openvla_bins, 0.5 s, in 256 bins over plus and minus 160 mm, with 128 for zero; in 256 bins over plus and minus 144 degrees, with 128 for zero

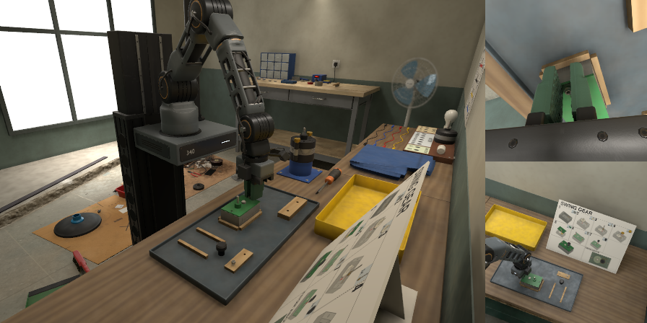R 31 88 786, -2 93 37, 67 29 -69, 13. Base. Camera 432, 2 -93 -37

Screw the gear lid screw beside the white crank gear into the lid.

120 126 132 129 90 113 0 128 128 128
